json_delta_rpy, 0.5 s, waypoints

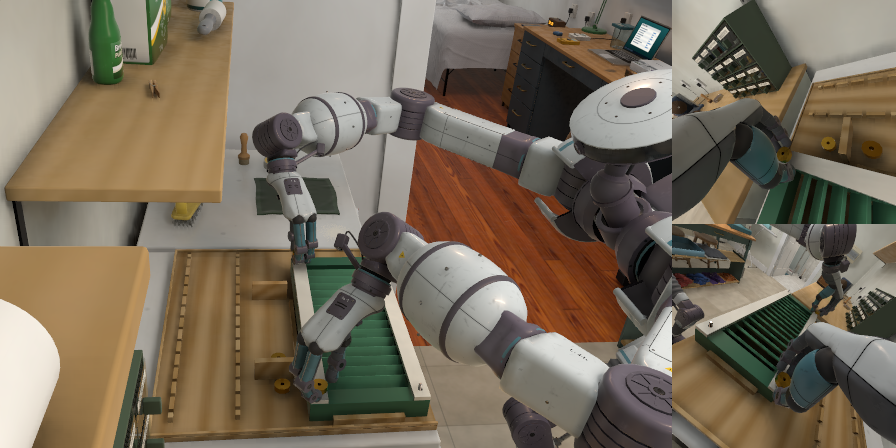R 745 -169 79, -2 4 -100, -19 98 5, 30, tips 21 33 153, 33 83 155, 9 83 154. L 739 241 81, 3 3 -100, -74 -67 -4, 30, tips 21 -33 153, 33 -83 155, 9 -84 155. Base. Camera 873 1059 825, -14 -87 -48, -99 12 7

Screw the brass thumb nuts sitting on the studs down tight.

{"right": {"position": {"x": -0.6, "y": -0.4, "z": 3.1}, "rotation": {"roll": 0.0, "pitch": 0.0, "yaw": -7.0}, "grip": 0.05, "thumb": {"thumb_x": 1.1, "thumb_y": 10.2, "thumb_z": -1.8}, "index": {"index_x": -0.5, "index_y": -6.1, "index_z": -1.4}, "middle": {"middle_x": 0.0, "middle_y": -6.3, "middle_z": -1.4}}, "left": {"position": {"x": 0.0, "y": 0.2, "z": 1.6}, "rotation": {"roll": 0.5, "pitch": 0.0, "yaw": -6.6}, "grip": 0.18, "thumb": {"thumb_x": 0.1, "thumb_y": -7.0, "thumb_z": -1.0}, "index": {"index_x": 0.3, "index_y": 5.4, "index_z": -1.2}, "middle": {"middle_x": -0.5, "middle_y": 3.7, "middle_z": -1.5}}, "base": {"forward": 0.2, "left": 0.0, "turn_left": 0.0}}
